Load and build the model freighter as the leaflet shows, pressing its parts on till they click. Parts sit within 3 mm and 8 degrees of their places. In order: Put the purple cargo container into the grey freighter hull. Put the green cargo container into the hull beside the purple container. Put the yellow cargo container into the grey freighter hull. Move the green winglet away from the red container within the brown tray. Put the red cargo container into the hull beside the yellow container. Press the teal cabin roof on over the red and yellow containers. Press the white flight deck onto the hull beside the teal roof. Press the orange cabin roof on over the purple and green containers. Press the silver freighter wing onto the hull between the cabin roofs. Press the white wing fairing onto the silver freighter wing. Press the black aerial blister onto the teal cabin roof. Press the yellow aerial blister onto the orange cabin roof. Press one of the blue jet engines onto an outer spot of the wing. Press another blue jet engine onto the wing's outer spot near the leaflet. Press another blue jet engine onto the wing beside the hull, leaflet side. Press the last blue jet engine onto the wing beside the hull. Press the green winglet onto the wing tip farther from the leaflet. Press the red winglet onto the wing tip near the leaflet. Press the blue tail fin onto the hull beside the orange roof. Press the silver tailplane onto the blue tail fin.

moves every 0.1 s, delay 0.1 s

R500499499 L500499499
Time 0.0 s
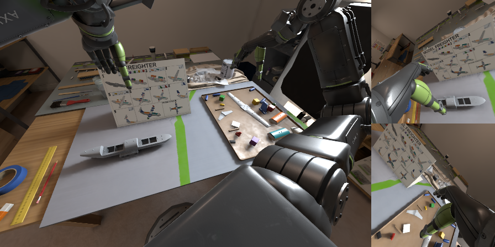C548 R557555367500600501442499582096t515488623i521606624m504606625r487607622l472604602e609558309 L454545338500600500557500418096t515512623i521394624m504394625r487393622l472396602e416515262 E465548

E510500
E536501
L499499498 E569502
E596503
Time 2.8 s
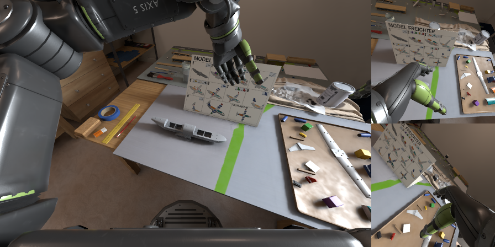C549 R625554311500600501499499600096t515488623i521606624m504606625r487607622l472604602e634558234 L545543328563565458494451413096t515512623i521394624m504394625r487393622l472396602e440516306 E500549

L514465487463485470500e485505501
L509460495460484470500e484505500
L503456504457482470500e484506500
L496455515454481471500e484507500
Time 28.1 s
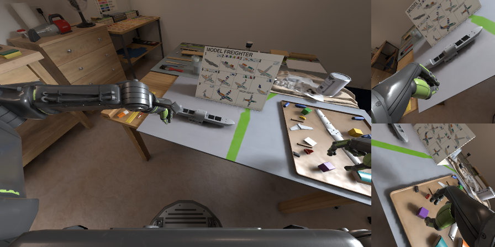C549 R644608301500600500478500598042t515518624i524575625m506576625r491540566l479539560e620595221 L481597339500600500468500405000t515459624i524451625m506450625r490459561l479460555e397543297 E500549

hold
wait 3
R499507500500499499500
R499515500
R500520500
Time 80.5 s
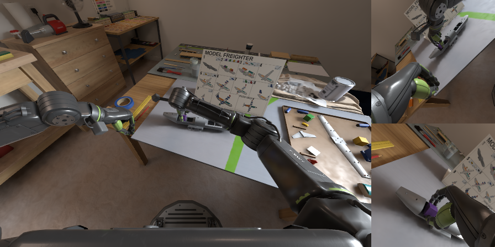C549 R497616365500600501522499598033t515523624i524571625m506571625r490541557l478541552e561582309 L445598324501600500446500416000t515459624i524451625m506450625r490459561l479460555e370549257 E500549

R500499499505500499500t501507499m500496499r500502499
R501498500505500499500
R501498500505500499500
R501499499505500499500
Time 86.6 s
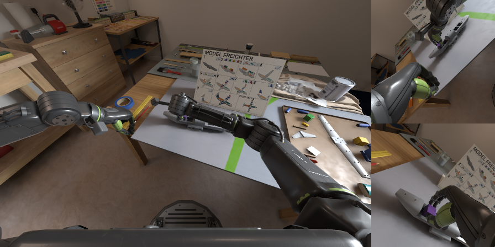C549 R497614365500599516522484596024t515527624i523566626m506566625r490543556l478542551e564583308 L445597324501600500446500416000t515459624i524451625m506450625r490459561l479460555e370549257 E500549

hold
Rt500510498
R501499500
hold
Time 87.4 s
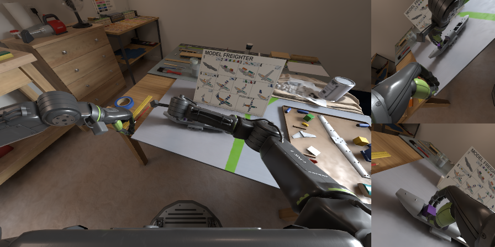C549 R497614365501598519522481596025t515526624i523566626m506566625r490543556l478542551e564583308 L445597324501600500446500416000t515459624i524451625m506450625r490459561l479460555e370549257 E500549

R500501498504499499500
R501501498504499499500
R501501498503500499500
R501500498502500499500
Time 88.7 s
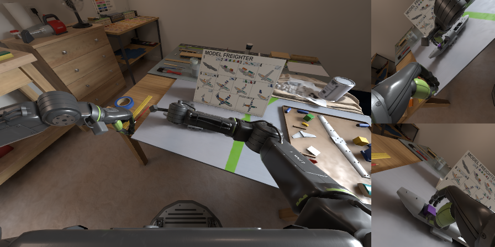C549 R497615365503597525520475595029t515526624i524569626m506570626r490543556l478542551e564584308 L445598324501600500446500416000t515459624i524451625m506450625r490459561l479460555e370549258 E500549

Rt500491500r500498507l501498506
R501499499l501499504
R501491499t500499500r500501503l500500503
R501483499t500503501m500499500r500500502l500500502
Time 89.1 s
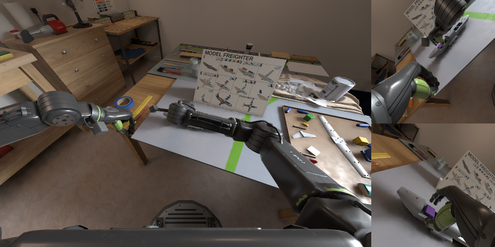C549 R497615365503597525520475595044t515516624i524574625m506575626r490541563l479539557e564584308 L445598324501600500446500416000t515459624i524451625m506450625r490459561l479460555e370549257 E500549

R500478500496500501500i500500501
R500476501490500501500t500503500e495483507
R501475502487500502500r500499501e494480508
R501477502487500502500l500500501
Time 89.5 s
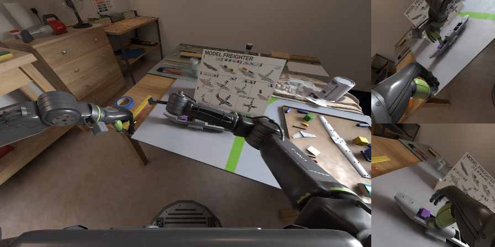C549 R497607365502598518521482596041t515518625i524575626m506574626r490541565l478539559e563580310 L445598324501600500446501416000t515459624i524451625m506450625r490459561l479460555e370549257 E500549

R501482501489500502500r500500501
R501486500492500501500
R501492499496500500500
R501497499
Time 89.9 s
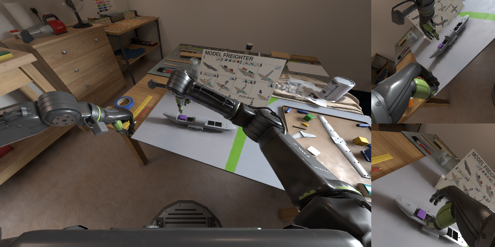C549 R497600365500600501521499598040t515519624i524574626m506574626r490540566l478539560e560574312 L445598324501600500446500416000t515459624i524451625m506450625r490459561l479460555e370549257 E500549

hold
R501499500500500501500
hold
B501499500
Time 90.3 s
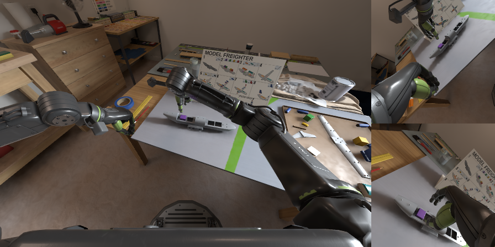C549 R496599365500600500521500598040t515519624i524574626m506574626r490540566l478539560e560573312 L445598324501600500446500416000t515459624i524451625m506450625r490459561l479460555e370549257 E500549

B506492501
B515480501
B523469502
B527464502
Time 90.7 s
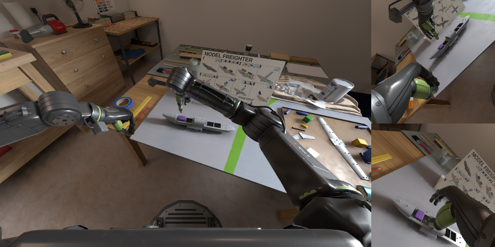C549 R497599365500600501521499598040t515519624i524574626m506574626r490540566l478539560e562574313 L446598324501600501446501416000t515459624i524451625m506450625r490459561l479460555e373549259 E500549

B525466502
B519475502
B509489502
hold
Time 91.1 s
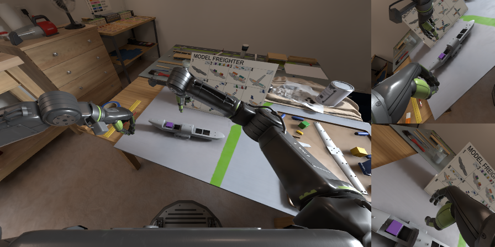C550 R496600364499600500521501598040t515519624i524574626m506574626r490540566l478539560e558573311 L445598323500600500446500416000t515459624i524451625m506450625r490459561l479460555e368549256 E500549

R496497496
hold
hold
hold
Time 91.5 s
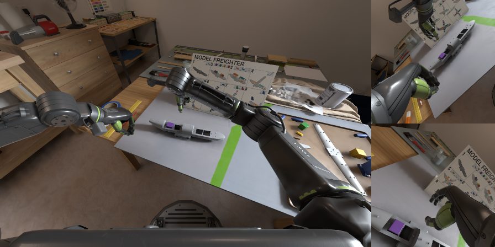C549 R496599365500600501521499598040t515519624i524574626m506574626r490540566l478539560e561573313 L445597324501600500446501416000t515459624i524451625m506450625r490459561l479460555e371549258 E500549

hold
hold
hold
hold
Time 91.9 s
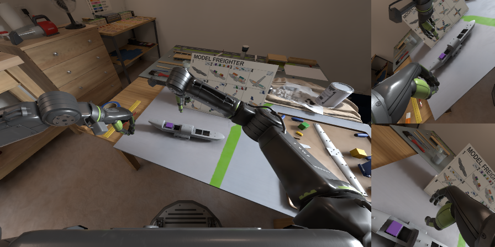C549 R496599365500600500521500598040t515519624i524574626m506574626r490540566l478539560e560573312 L445598324501600500446500416000t515459624i524451625m506450625r490459561l479460555e370549257 E500549

R511499499500499500500t500499500i500501500m500501500e512496500
R523499498500498500500e526494499
R537499497500496500500e539497495
R547499496500495500500e547501490
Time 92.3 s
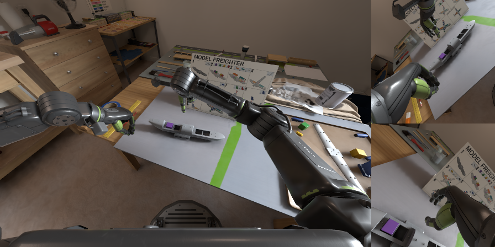C549 R501599364500600500519500598041t515519624i524575626m506575626r490540566l478539560e566572312 L445598324501600500446500416000t515459624i524451625m506450625r490459561l479460555e371549257 E500549

R555499496500494501500e553502484
R560499495500493500500
R563499495499493500500
R563499495499494500500
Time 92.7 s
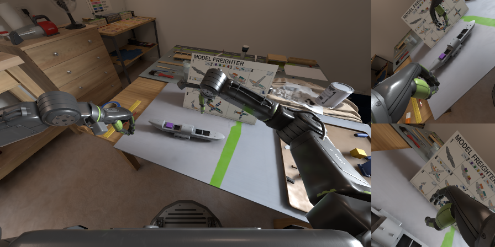C549 R524599363500600501510499599042t515519624i524575626m506575626r490540566l478539560e588573305 L445598324501600500446501416000t515459624i524451625m506450625r490459561l479460555e370549257 E500549

R562499496500494500500
R562499496500493500500
R563499495500493500500
R562499495500494500500
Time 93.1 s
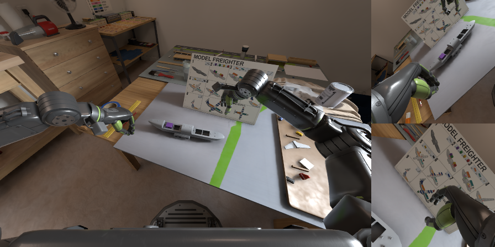C549 R551599362500600500500500600042t515519624i524575626m506575626r490540566l478539560e609572291 L445598324501600500446500416000t515459624i524451625m506450625r490459561l479460555e370549257 E500549

R562499496500494500500
R562499496500493500500
R562499495500493500500
R562499495500494500500
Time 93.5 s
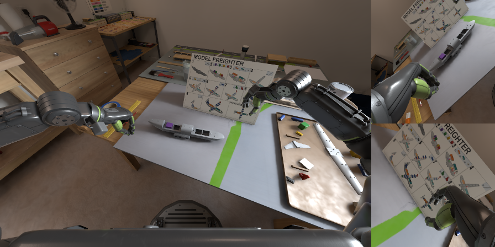C549 R579599360500600500490500599042t515519624i524575626m506575626r490540566l478539560e623568274 L445598324501600500446500416000t515459624i524451625m506450625r490459561l479460555e370549257 E500549

R562499496500494500500
R562499496500493500500
R562499495500493500500
R562500495500493500500
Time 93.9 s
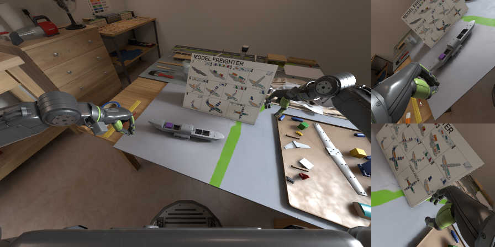C549 R606599359500600500480500598042t515519624i524575626m506575626r490540566l478539560e629564263 L445598324501600500446500416000t515459624i524451625m506450625r490459561l479460555e370549257 E500549

R561499496500493500500
R561499496500493499500
R559499496500494499500
R555499496500494499500
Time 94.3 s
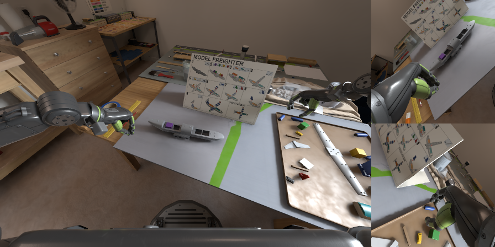C549 R634599357499600500470500595042t515519624i524575626m506575626r490540566l478539560e629563263 L445598324501600500446500416000t515459624i524451625m506450625r490459561l479460555e370549258 E500549

R544507497500495499500
R531516498500496499500
R517520498
R506519498
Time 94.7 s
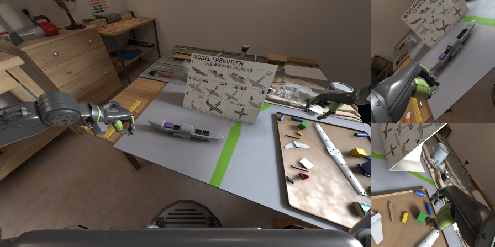C549 R653603356499600500463499593042t515519624i524575626m506575626r490540566l478539560e624563274 L445598324500600500446500416000t515459624i524451625m506450625r490459561l479460555e370549257 E500549

R501512499
hold
R499499499
hold
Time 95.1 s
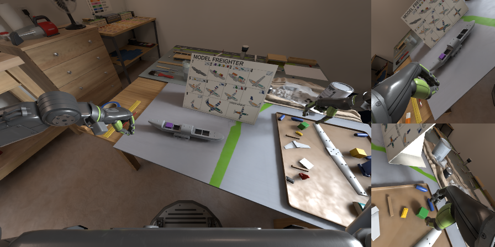C549 R655609356499600500462500593042t515519624i524575626m506575626r490540566l478539560e623564275 L445598324501600500446500416000t515459624i524451625m506450625r490459561l479460555e370549257 E500549

hold
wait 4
R498498500
R497498500
R498498499
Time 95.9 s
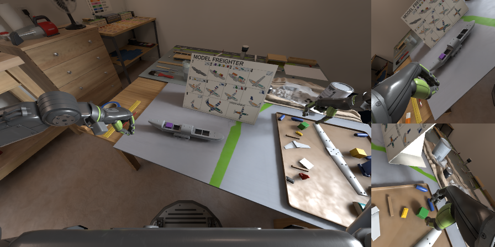C549 R655609356500600500462500593042t515519624i524575626m506575626r490540566l478539560e624565275 L445598324501600500446500416000t515459624i524451625m506450625r490459561l479460555e370549257 E500549

hold
hold
R500506499
R500514498
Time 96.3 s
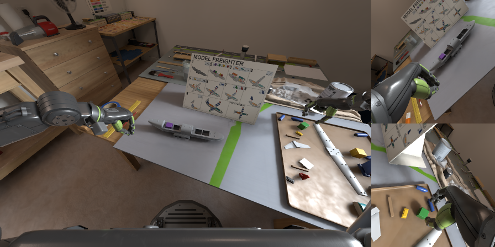C549 R654609356500600500462500593042t515519624i524575626m506575626r490540566l478539560e624565274 L445598324501600500446500416000t515459624i524451625m506450625r490459561l479460555e370549257 E500549

R499519498
R500520498
R500517499
R499512499
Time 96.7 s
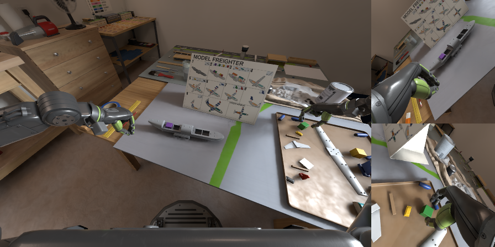C549 R655617355500600500462500593042t515519624i524575626m506575626r490540566l478539560e623568274 L445598324501600500446500416000t515459624i524451625m506450625r490459561l479460555e370549257 E500549

R498505499
hold
R500498500
Rt500505500i500494499m500494499
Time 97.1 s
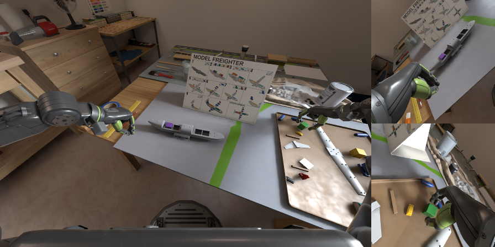C549 R654620355500600500462500593042t515519624i524575626m506575626r490540566l478539560e623569274 L445598324501600500446500416000t515459624i524451625m506450625r490459561l479460555e370549257 E500549

hold
Rt500505500i500494500m500495500
Rt500504500i500496500m500496500
Rt500504500i500496500m500496500
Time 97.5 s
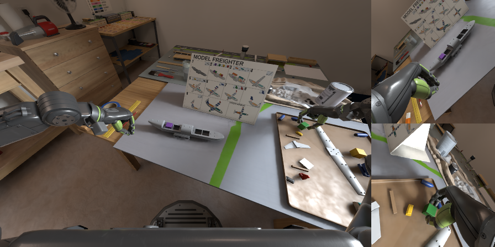C549 R655620355500600500462500593031t515523624i524569625m506569625r490540566l478539560e623569275 L445598324501600500446500416000t515459624i524451625m506450625r490459561l479460555e370549257 E500549

Rt500504500i500495500m500495500
Rt500499500m500496500
Rt500503499i500499499m500499499
Rt501510498i499498499m500498499r500500498l501500498
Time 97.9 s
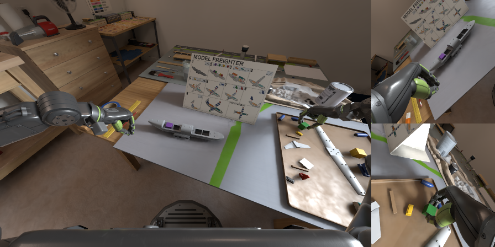C549 R655620355500600500462500593026t515525625i524565626m506565626r490540566l478539560e623569275 L445598324501600500446500416000t515459624i524451625m506450625r490459561l479460555e370549257 E500549

Rt502516496i499496499m500496498r500500497
R499498499i499495499m500495498r500500497l501501497
R499495499t501513497i499492498m500493498r500500497
R499491499r500500497l501500498e503495497
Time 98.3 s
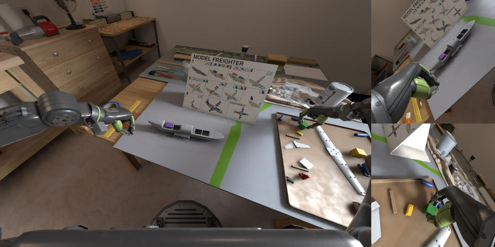C549 R655620355500600500462500593023t515528624i524567625m506566625r490540563l479539557e623569274 L445598324501600500446500416000t515459624i524451625m506450625r490459561l479460555e370549257 E500549

R499487500r500500497l500500498e503492497
R499483500r500500497l500500498
R500477500
R500472499r500501497l500501498
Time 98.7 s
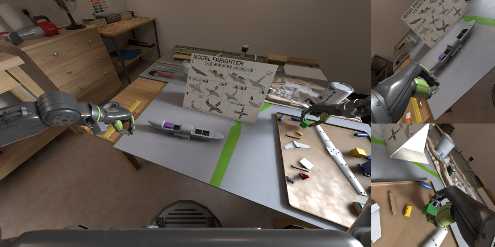C549 R655616355500600500463500593023t515527624i523566625m506565625r490540560l479540555e624567274 L445598324501600500446500416000t515459624i524451625m506450625r490459561l479460555e370549257 E500549

R499475499
R499482499
R499490500r499501499l500501498
hold
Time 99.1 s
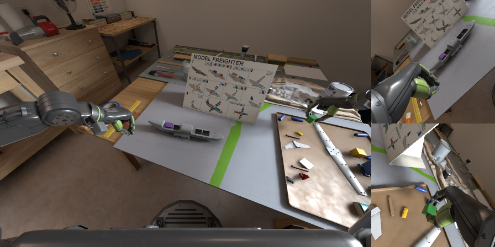C549 R655606355500600500463500593023t515527624i523566625m506565625r490541557l479541553e625563273 L445597324501600500446500416000t515459624i524451625m506450625r490459561l479460555e370549257 E500549

hold
Rr500501499
hold
R499498499
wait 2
R499489499
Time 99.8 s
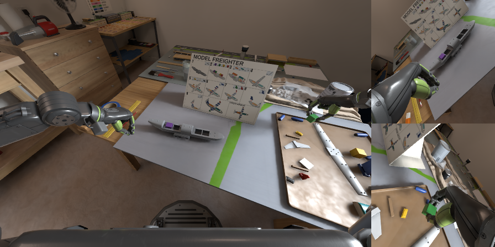C549 R655605355500600500462500593023t515527624i523566625m506565625r490542556l478542551e625563273 L445597324501600500446500416000t515459624i524451625m506450625r490459561l479460555e370549257 E500549

R497480499
R483483499500502500500
R468491499500504500500
R456495498500505500500
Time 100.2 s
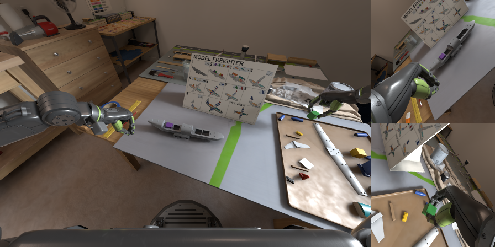C549 R650600355500600500464500593023t515527624i523566625m506565625r490542556l478542551e626562270 L445598324501600500446500416000t515459624i524451625m506450625r490459561l479460555e370549257 E500549

R445497497500506500500
R438499497500506500500
R436499497500506501500
R436499497500506501500e502496495
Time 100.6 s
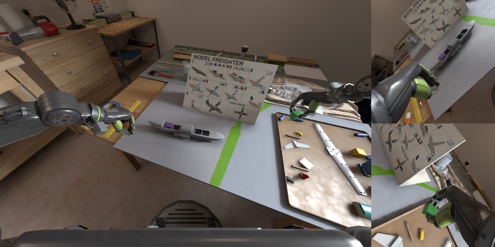C549 R626599354501600500473501596023t515527624i523566625m506565625r490542556l478542551e631562259 L445597324501600500446500416000t515459624i524451625m506450625r490459561l479460555e370549258 E500549

R436499498500506501500
R437498498500506501500t500513496i500493498m500493497
R437499498500507501500
R437499498500507500500
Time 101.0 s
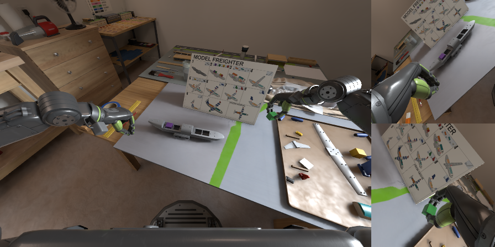C549 R598599353500600500482500598023t515527624i524565625m506565625r490542556l478542551e631562259 L445598324501600500446500416000t515459624i524451625m506450625r490459561l479460555e370549258 E500549

R437499498500506500500
R438498498500506500500
R438498498500507500500e478511538
R438499497500507500500e472512541
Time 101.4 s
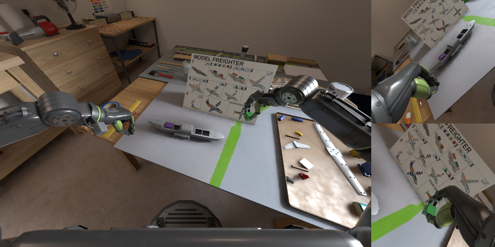C549 R571599352500600500492500600023t515527624i524565625m507565625r490542556l478542551e625569271 L445598324501600500446500416000t515459624i524451625m506450625r490459561l479460555e370549258 E500549

R438499497500506500500e466513542
R438499497500506500500
R438498498500507500500
R438499498500507500500
